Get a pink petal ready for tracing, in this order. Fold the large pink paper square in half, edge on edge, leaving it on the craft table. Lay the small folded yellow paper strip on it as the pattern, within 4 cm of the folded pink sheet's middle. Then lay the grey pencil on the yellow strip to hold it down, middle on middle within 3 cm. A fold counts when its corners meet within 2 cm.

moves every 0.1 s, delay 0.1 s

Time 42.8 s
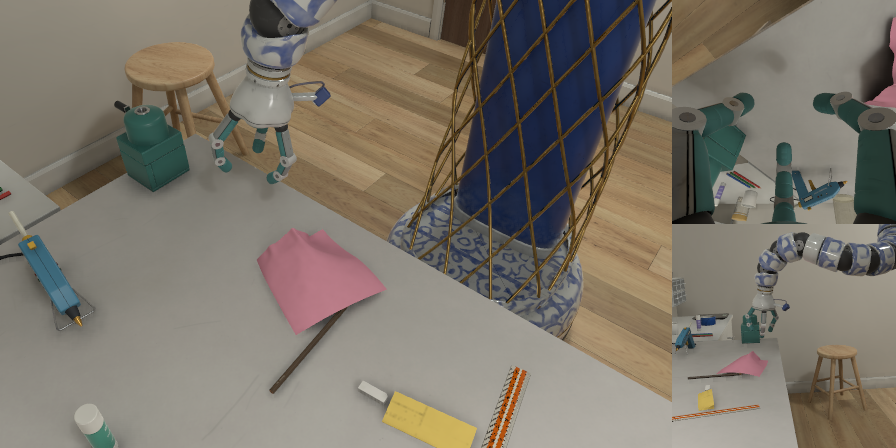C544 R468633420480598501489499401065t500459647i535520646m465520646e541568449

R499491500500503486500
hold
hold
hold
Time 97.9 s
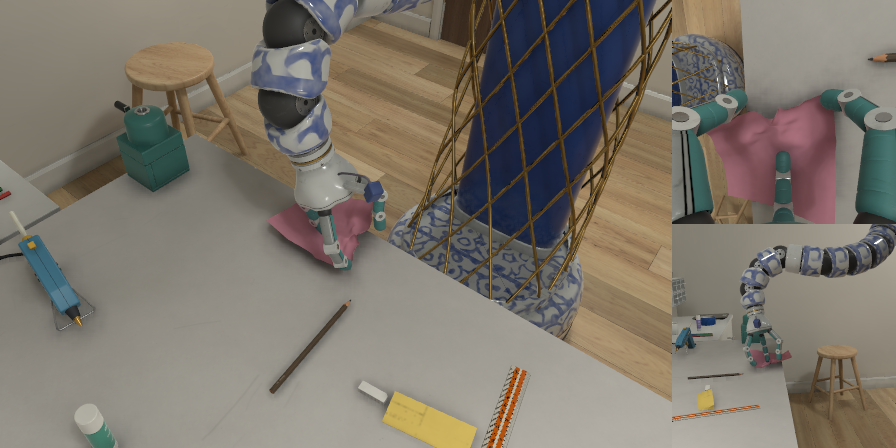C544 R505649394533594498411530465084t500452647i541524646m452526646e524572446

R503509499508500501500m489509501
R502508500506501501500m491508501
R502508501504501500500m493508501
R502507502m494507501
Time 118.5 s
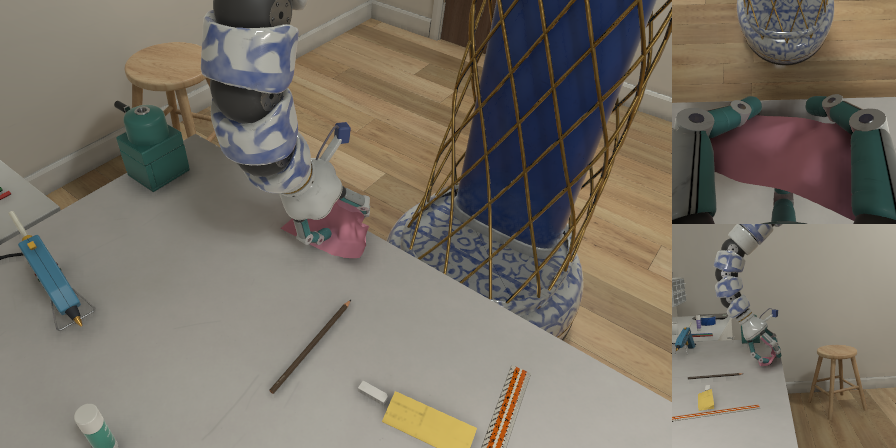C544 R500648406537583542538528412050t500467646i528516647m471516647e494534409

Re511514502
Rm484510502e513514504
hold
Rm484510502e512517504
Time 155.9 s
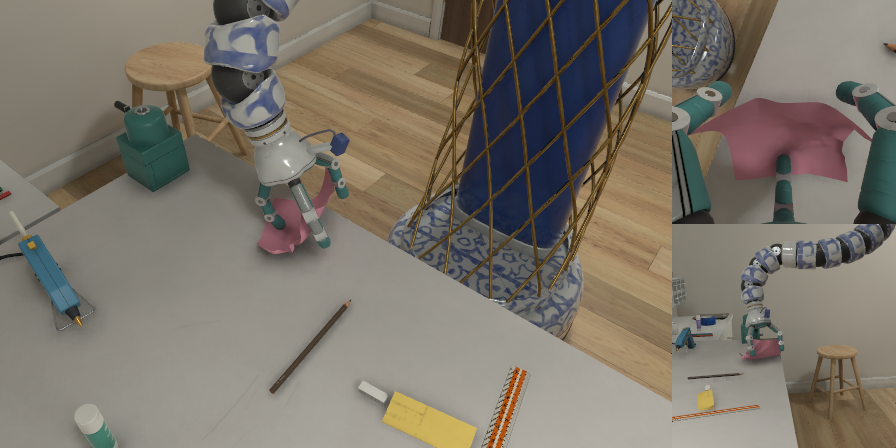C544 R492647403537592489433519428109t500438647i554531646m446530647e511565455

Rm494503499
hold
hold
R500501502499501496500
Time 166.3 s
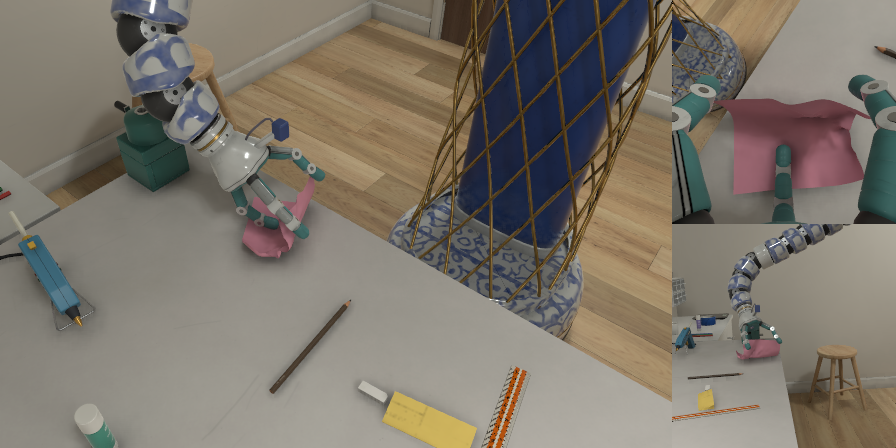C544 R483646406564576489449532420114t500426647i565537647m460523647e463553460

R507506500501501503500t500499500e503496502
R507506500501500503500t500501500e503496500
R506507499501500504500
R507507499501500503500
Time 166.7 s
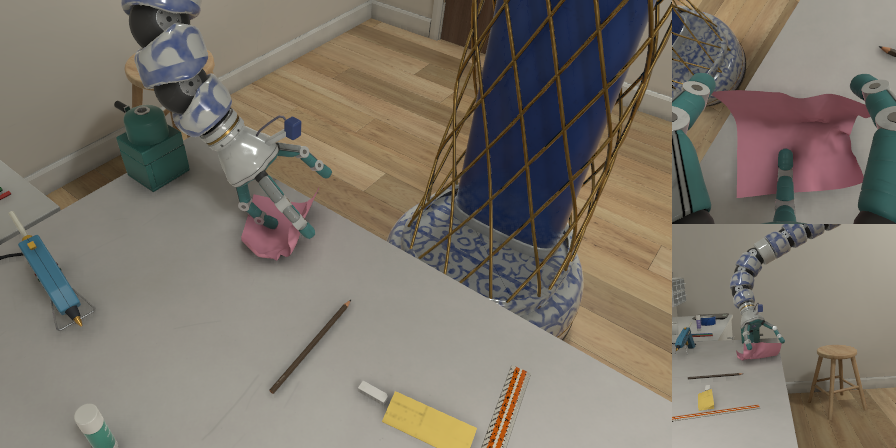C544 R485645406558580490446529421121t500423646i565538647m455528647e463547461

R508507498500500503500m446529475
R508507499500500503500
R508508498500500503500m449526476
R508508498501500503500
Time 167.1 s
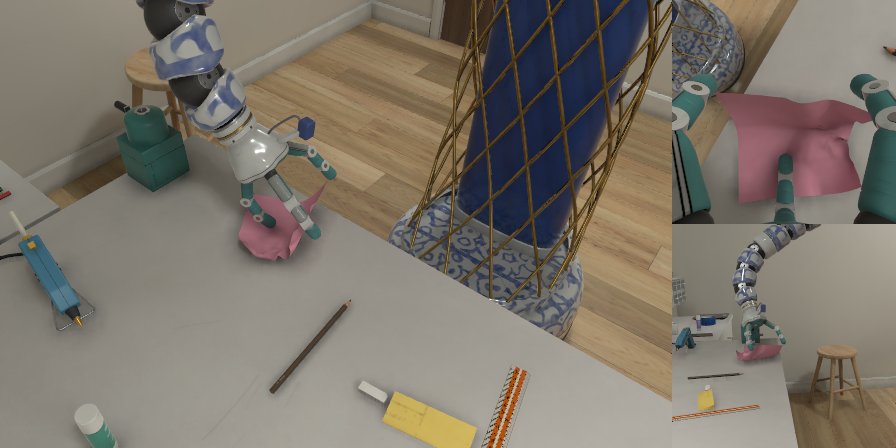C544 R487645406552585491444526421126t500424646i565538647m448532647e463539459

R508509498501500502500m454523476
R500501499500500500500t500503500i497498500m459520478
R498501499500500498500t500504500
R499501499m471514481
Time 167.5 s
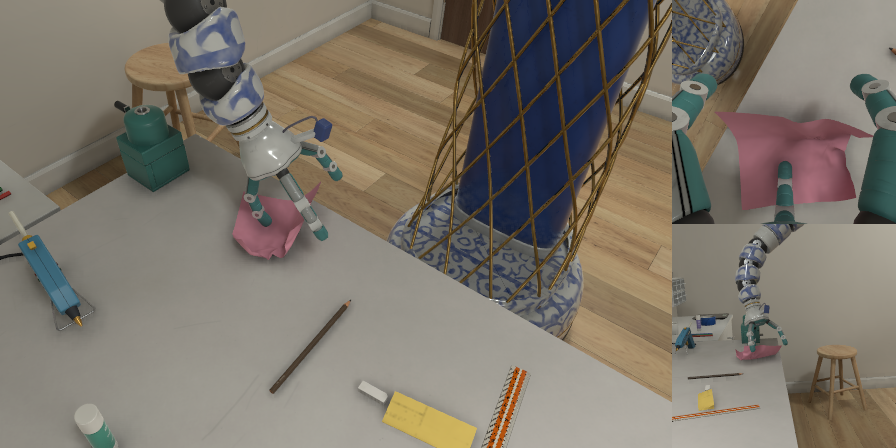C544 R488644406544589492442522421137t500425646i565538647m431540644e465533456

Rm493503494
R504501500499500496500m500500499
R504501500m505498503
Rm511495506
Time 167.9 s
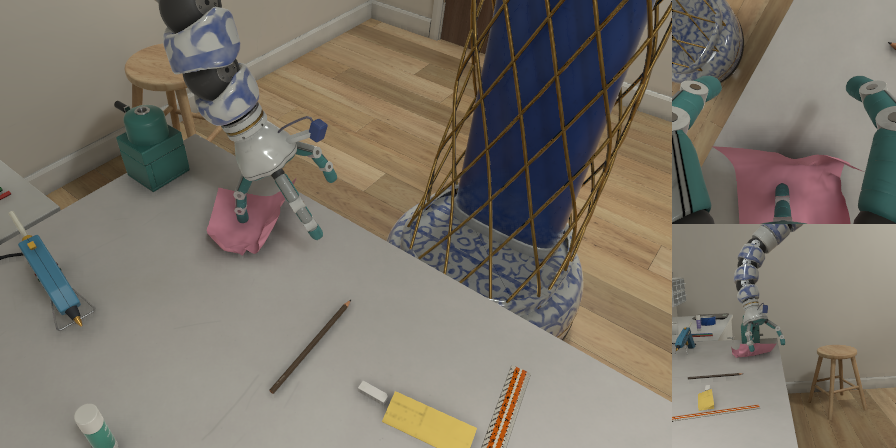C544 R487644406545589493442522421142t500428646i562536647m410549633e465533456

Rm516493508
Rm520491510
Rm522490510
Rm522489509
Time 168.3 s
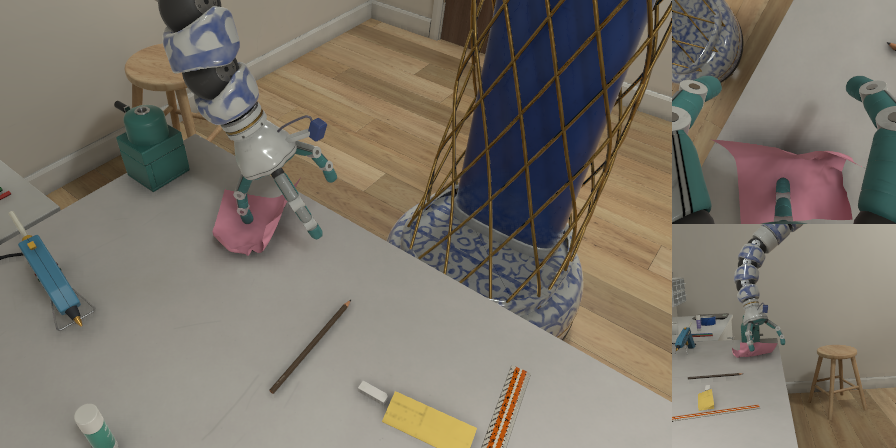C544 R487644406545589492442522421142t500428646i562536647m419546638e464533456

Rm520490507
Rm515492505
hold
Rm504498502
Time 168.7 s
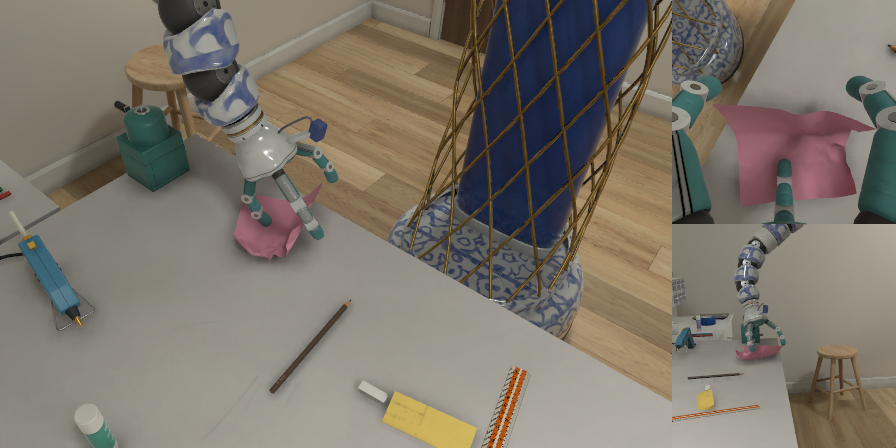C544 R488645406546588492443523421124t500428646i562536647m442534647e464534457

Rm500500501
Rm497501500
Rm496502500
R501500500m494503499
Rm493504499
Rm491505498
Rm490505498
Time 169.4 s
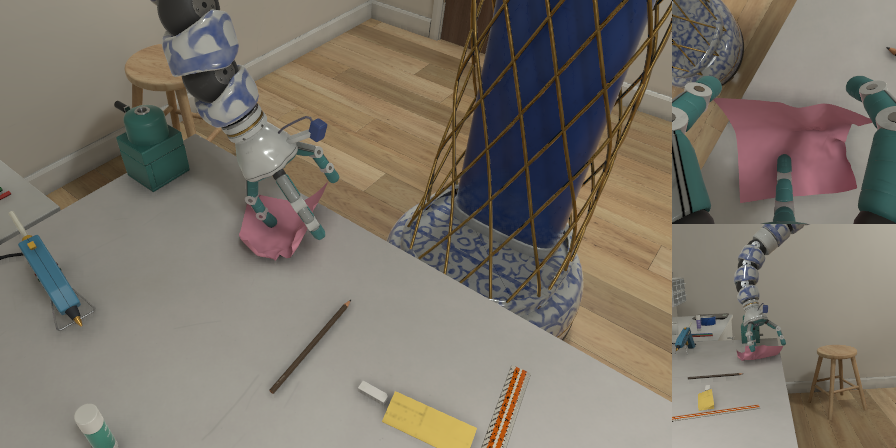C544 R488645406547588492443523421122t500428646i562536647m445532649e464535457

R501501500500500501500m489505497
R503503499501500505500m489506497
R506505499502500510500m489506497
R509507499503500514500m490506497
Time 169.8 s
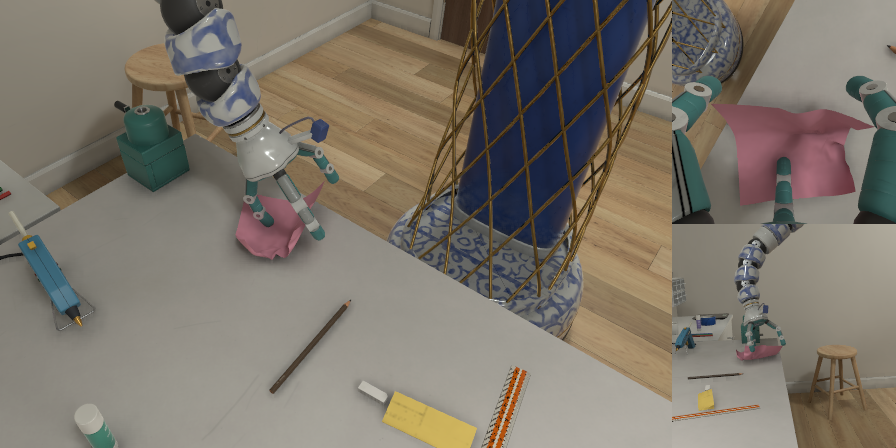C544 R488645405544589492442522421125t500428646i562536647m440534647e465534456

R511508501503500516500m491506497
R508509500503500517500
R509508500502500516500m496502499
R506505500502500515500m498500500
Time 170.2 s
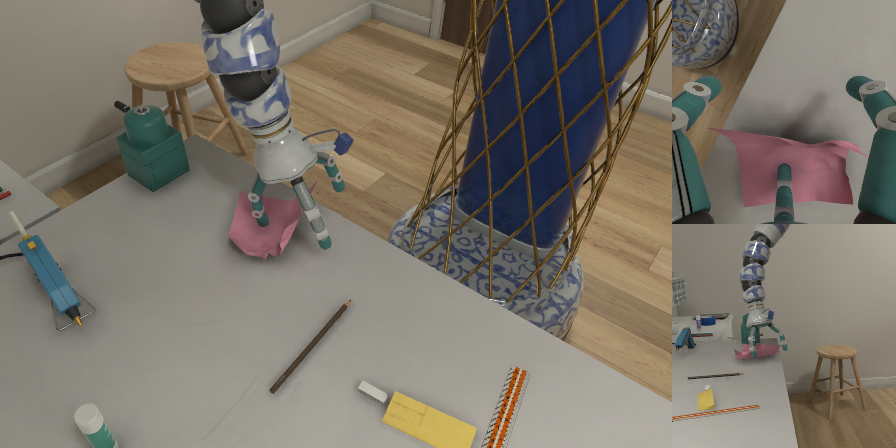C544 R490648405527596495439514422132t500428646i562536647m432540645e472526448

R505502501503500513500m504497501
R504499500502500513500m506496502
R503497500503500512500m506497502
R502497498502498511500
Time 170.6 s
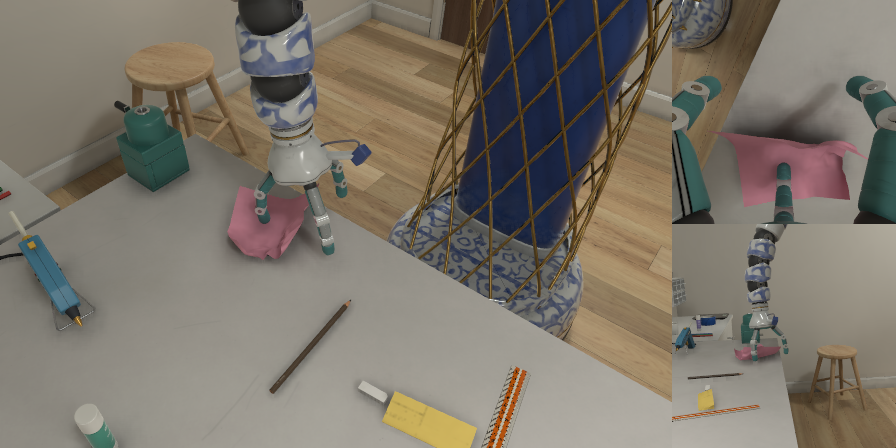C544 R491649405511599498437505422129t500428646i562536647m436537646e485519437

R501497496502497509500
R499497495501495509500
R498497494501495508500e517495485
R499497495
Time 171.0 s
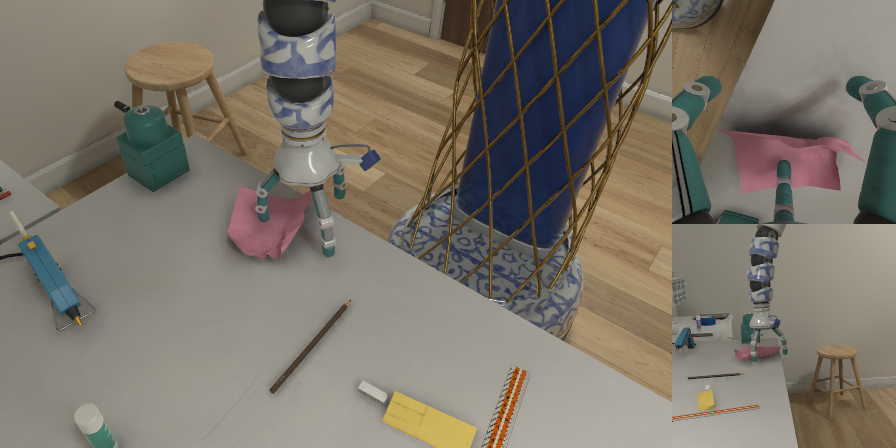C544 R490648404502600500440501420128t500428646i562536647m438536647e491517431

hold
hold
hold
R501499500500500501500
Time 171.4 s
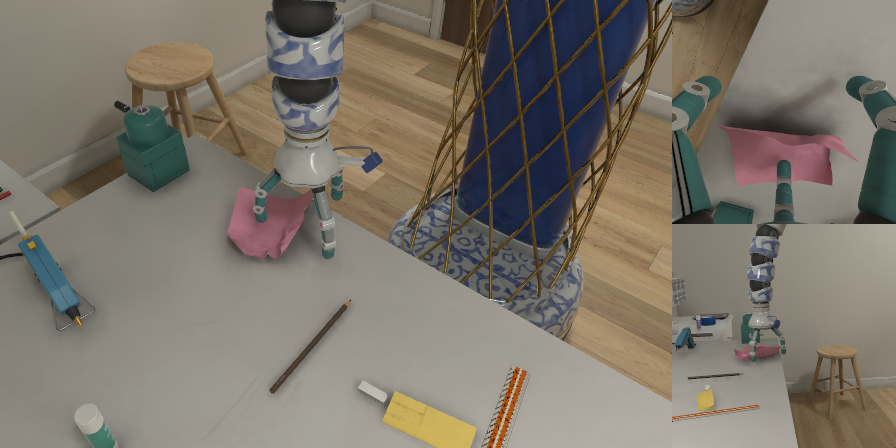C544 R490648403499600500442500419128t500428646i562536647m438536647e493516429

hold
hold
hold
R499500500500500499500t500493500i506504500m494503500
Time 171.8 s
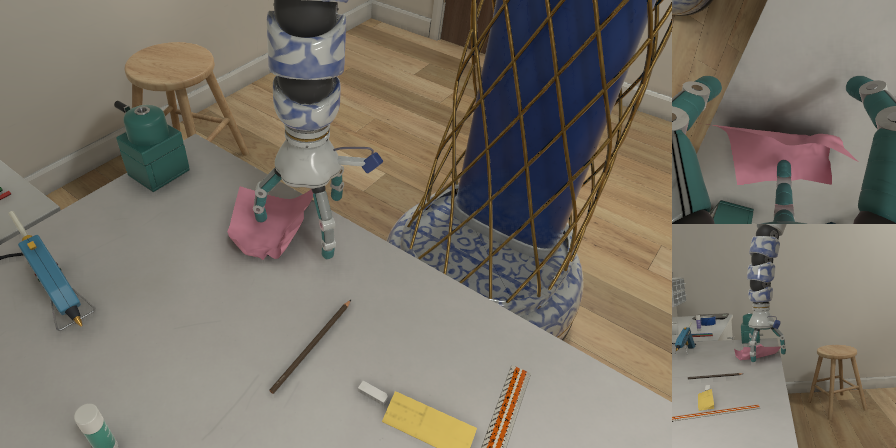C544 R490648403498600500442499419128t500428646i562536647m438536647e494516429

R496500500
R493499500500500498500i505503500
R492499500
R492499500499500498500
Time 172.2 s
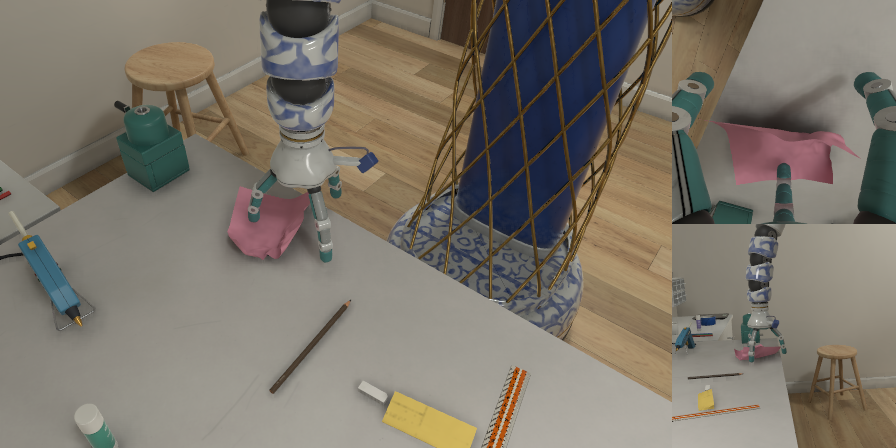C544 R488648403500600500442500419142t500421646i568540647m432539647e492516430

R493500501499500498500
R495502501500500496500
R497504501500500495500
R499506501500500493500
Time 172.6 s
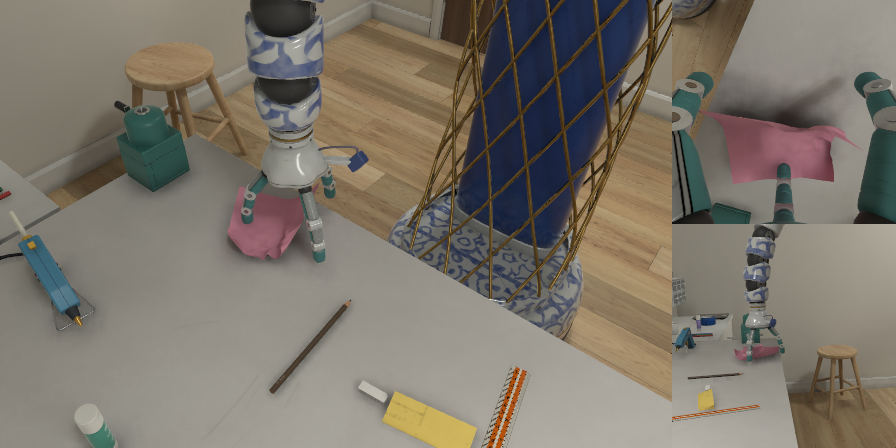C544 R486649403504600500442502419142t500421646i568540647m432539647e486518433

R499506501499500493500
R500505500
R500504500
R501504500
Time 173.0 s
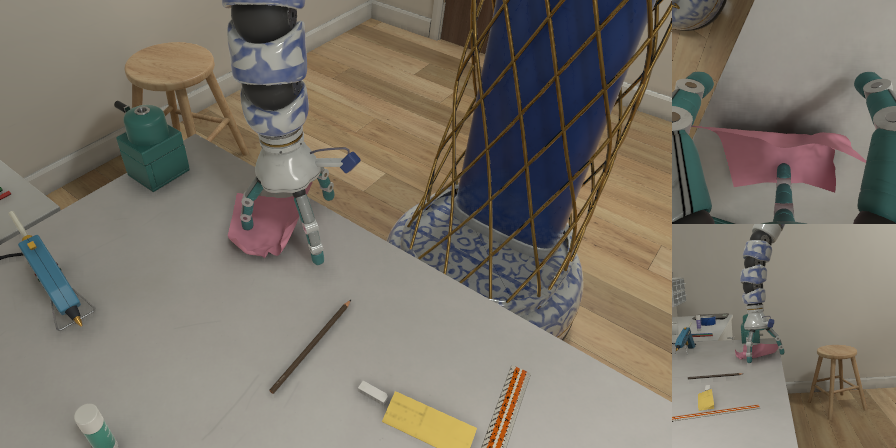C544 R486651403510599499442505419142t500421646i568540647m432539647e481522437

R501503500
hold
R501502501
hold
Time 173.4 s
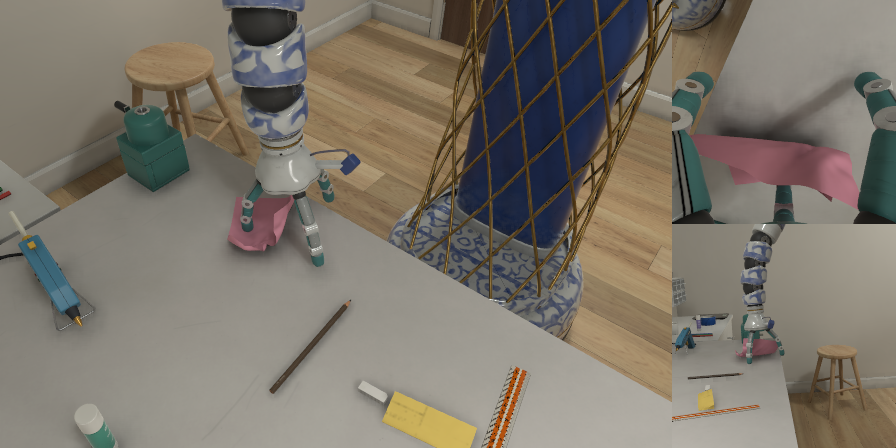C544 R485651403509600499442505419142t500421646i568540647m431539646e482522436

hold
R501501500
hold
Rt500502500i498499500m503498500
R500501500499500498500t500513500i490494500m511494500
R498501501i490494500
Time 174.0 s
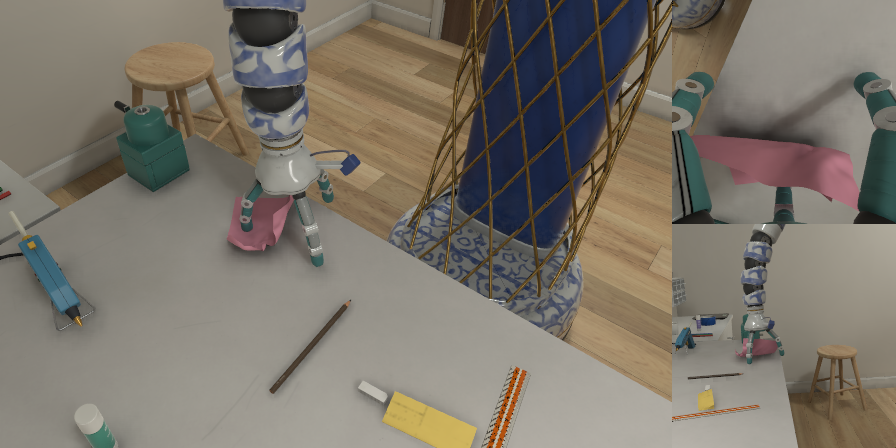C544 R485651403509600499442504419140t500422646i567539647m431539646e482522436

R496501501498500498500t500510500i491494500m513493501
R495501501498500498500t500505500i491494500m513493501
R495502501498500498500t500504500i490494500m513492501
R495502501498500498500t500504500i490495500m513492501
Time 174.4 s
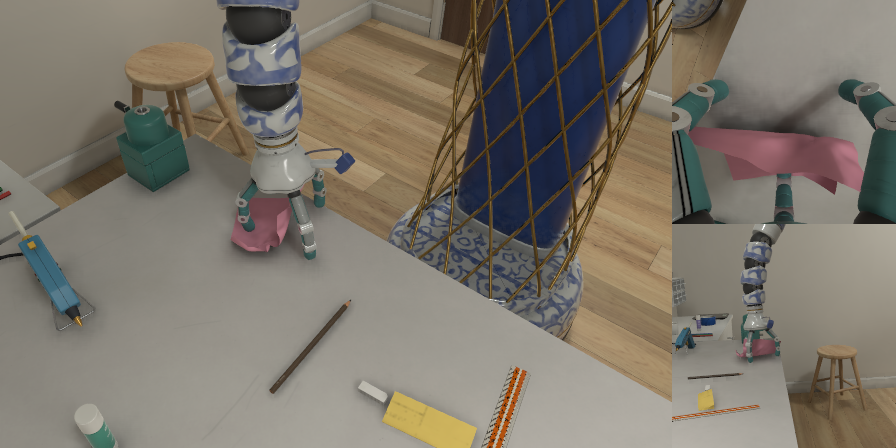C544 R483651404510599497442503419111t500436647i553530647m443533645e479523438

R495502501497500497500t500505500i490495500m513492501
R495502501t500507500i490495500m513493501
R496502501497500497500t500508500i490494500m513493501
R496502501t500508500i496497500m511494501
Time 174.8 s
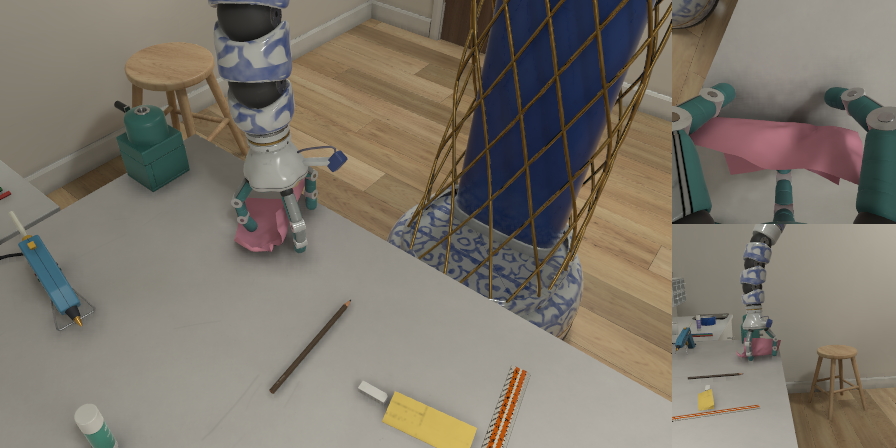C544 R481651404511599495442502419092t500442647i543525647m453527645e478523440

R496502501498501498500t500508500i496497500m505497501
R495502501498501498500t500508500m505497501
R495502501497501498500t500504500
R495502501497500498500t500505500
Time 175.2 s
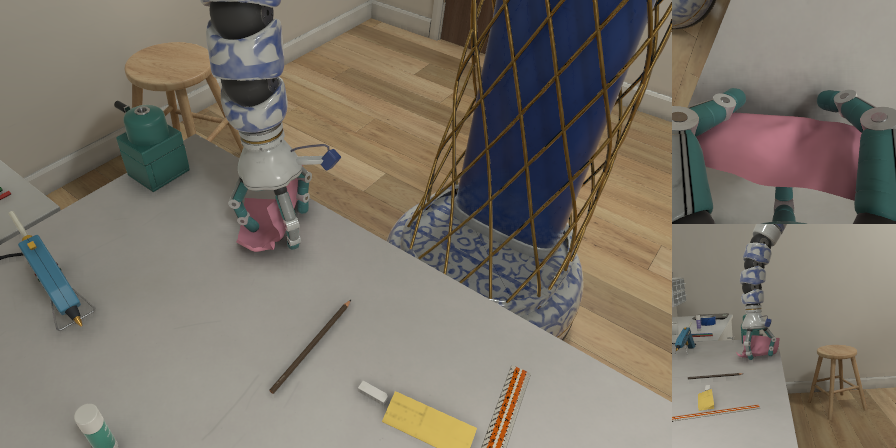C544 R479651404512599493442501419075t500452647i538522647m462522645e475524442

R495502501497500498500t500501500i498499500m500500501
R495502501498500498500t500501500i497499499m500500501
R495502501498500498500t500501500i497498499m499500501
R495501501498501498500t500502500m498501502
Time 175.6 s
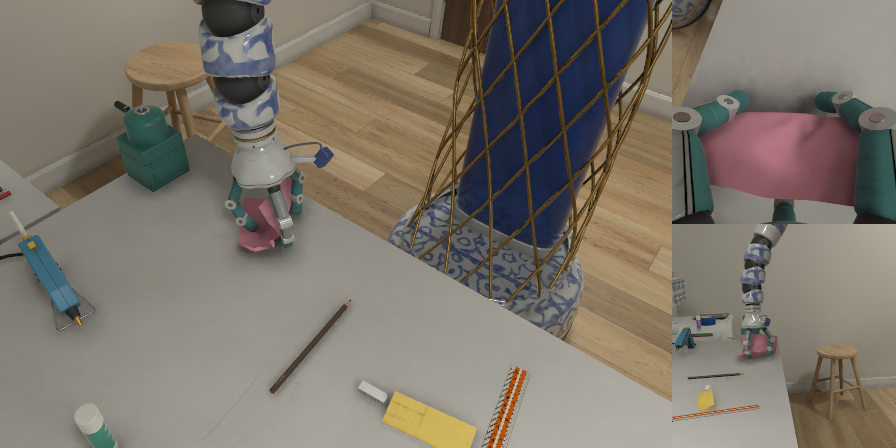C544 R477652404513599490442500419067t500454647i536521647m468519645e473525445

R496501501i498499500m497501502
Rt500502500
R500501500499500499500t500502500m496502502
R501501499i498499501
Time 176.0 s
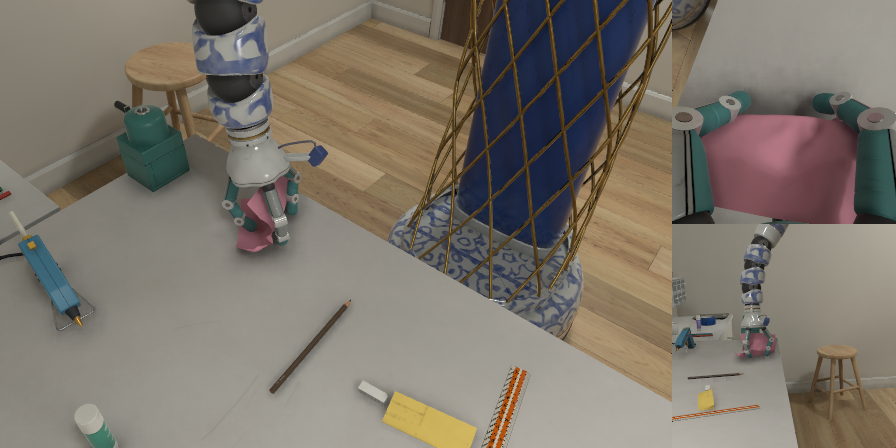C544 R476652405514598489441499419061t500456647i534520646m471517645e471526448

Rt500502500i498499500
Rm496501502
R501499500500500500500t500502500i498499500
Rm497501502
Rm497501501
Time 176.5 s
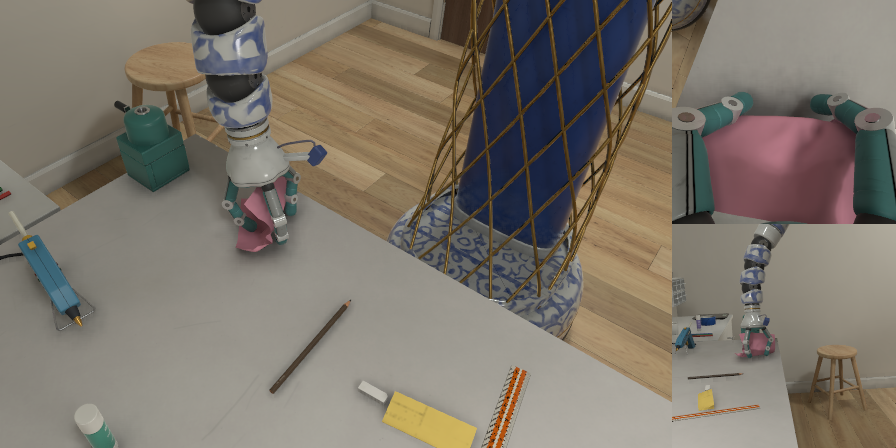C544 R476652405514598489441499419059t500458647i532519646m472517645e471526448

Rt500502500i499499500
R501499500500500500500i499499500m498500501
hold
Rt500501500i498499500
Rt500501500m499500501
hold
R501500500i500501500m498501501
R502502499499500500500t500497500i505503500m495503500
Rt500495500i509505500m491505500
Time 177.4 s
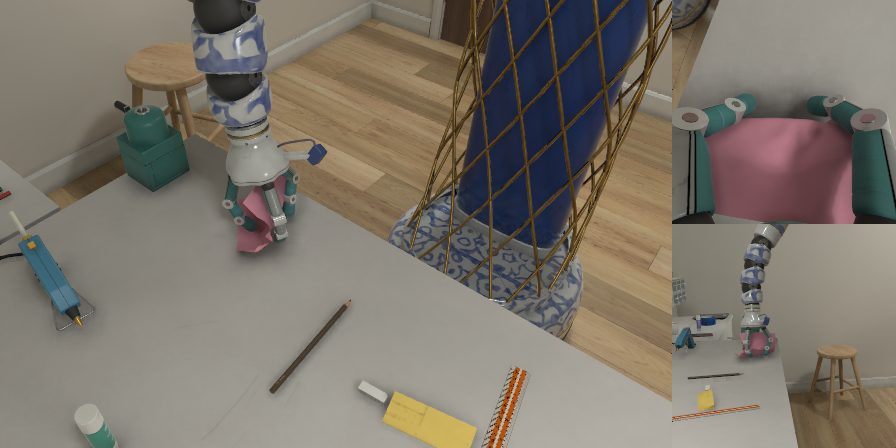C544 R475651405514598489441499419055t500461647i529517647m471517646e471525448

R502502499t500494500i509505500m490506501
Rm489507501
R501501500500500499500t500498500m488507502
Rm487508502
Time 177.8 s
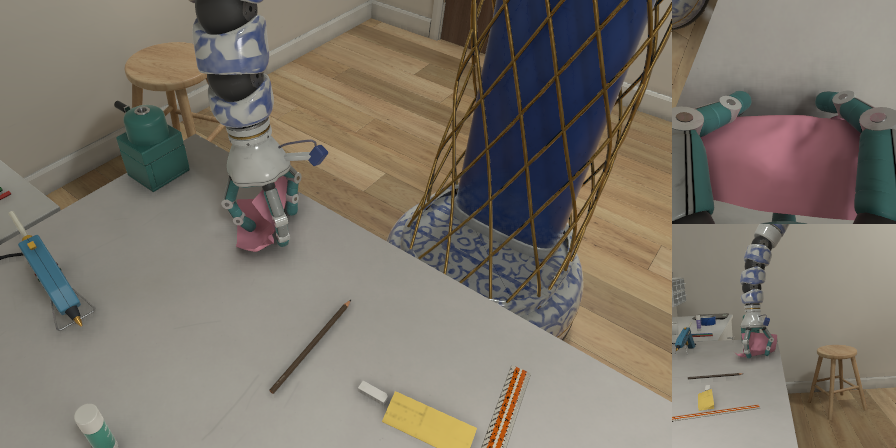C544 R476652404514598488441498419068t500455647i538522647m468519645e471525448

Rm487507502
R500502500m486507502
Rm486507502
Rm486507502
R501502500m486507502
Rm486507503
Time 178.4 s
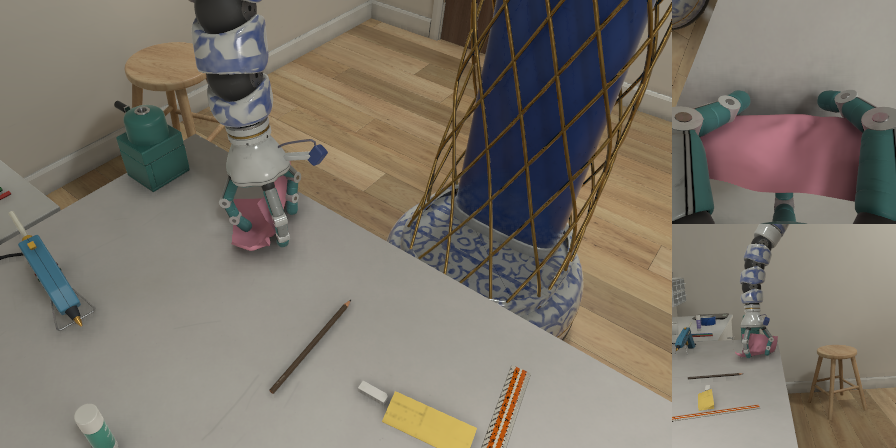C544 R476651404514598488441499419072t500455647i539522647m464521645e471525448

Rm486507503
hold
R502503500t500491500i508505500m478512500
R504502499501500499500t500479500i519511500m465519496
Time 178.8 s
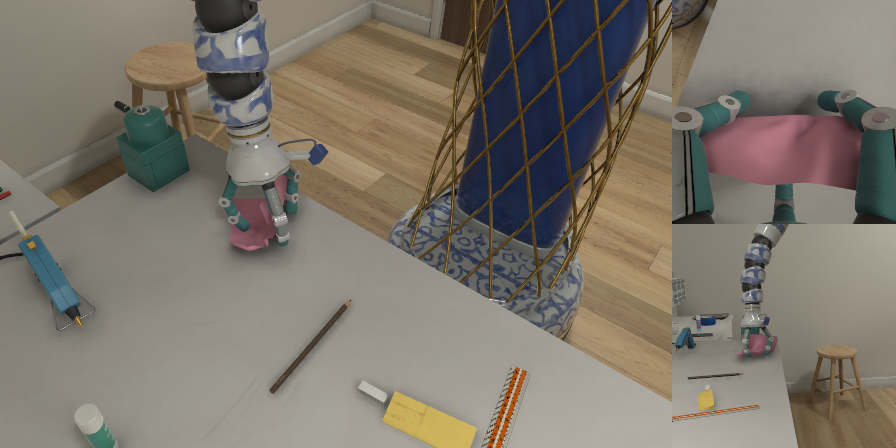C544 R476651404513598488441498419074t500455647i539522647m461523646e471525448

R507502499502500500500t500474500i525514500m454526491
R508502499504500500500t500482500m456524489
R509503499504499499500t500488499i511506499m468517488
R509500499504499500500m496502498
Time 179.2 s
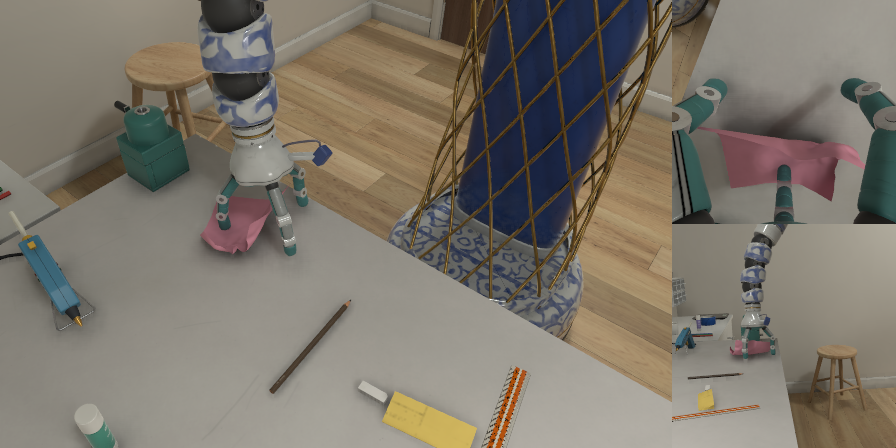C544 R477651404512599490441499419137t500431647i561535647m423544642e473524445

R509498499503499501500m511494506
R510498499504500501500m519490509
R510498498504500501500m517491507
R509499499504500501500m514492505
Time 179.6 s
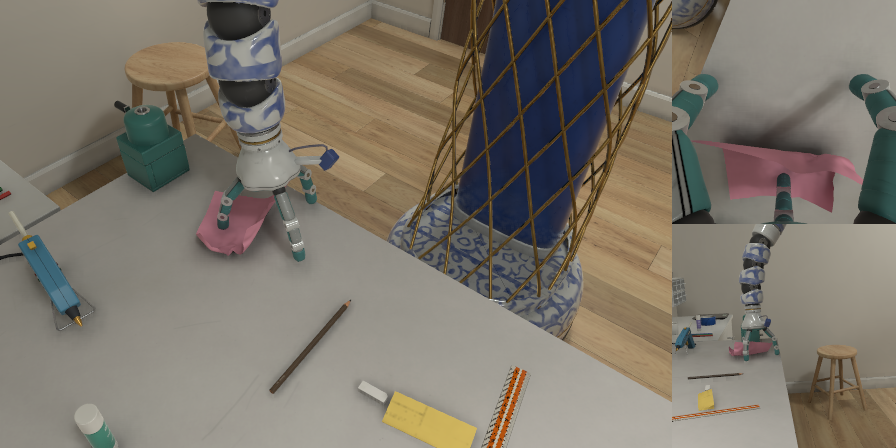C544 R479651404512599494442502419142t500425646i565537647m423544642e475524442

R509499499504499502500m511494504
R510497499503500504500m509495503e514495489
R511495499502500507500m508495503e521492488
R510491500501500508500m503498501e524486486
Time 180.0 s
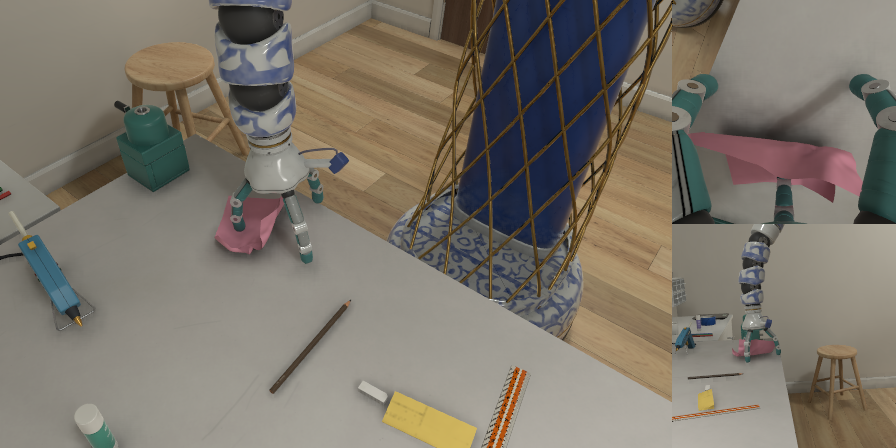C544 R482651404509600499442504419133t500425646i565537646m436537646e479523437

R509490502501498508500m498501500
R505492507501496506500m496502499
R503495513501494504500
R501498518500492502500
